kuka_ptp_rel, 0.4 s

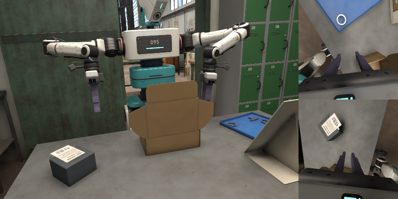R joints 118 82 -121 129 -101 74 -41, 399 -345 182, 27 0 -96, -96 2 -27, 22. L joints 105 53 -117 122 -89 66 -37, 379 191 133, 1 -11 -99, 97 -24 4, 60. Torso joints 395. Base. Camera 1277 -293 460, -94 20 -28, 23 97 -6

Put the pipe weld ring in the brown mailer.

R: PTP_REL {A1 -0.01, A2 -0.01, A3 -0.01, A4 -0.05, A5 0.02, A6 -0.02, A7 -0.04}
L: PTP_REL {A1 -1.09, A2 9.79, A3 -1.64, A4 -2.35, A5 -1.26, A6 -0.98, A7 3.94}
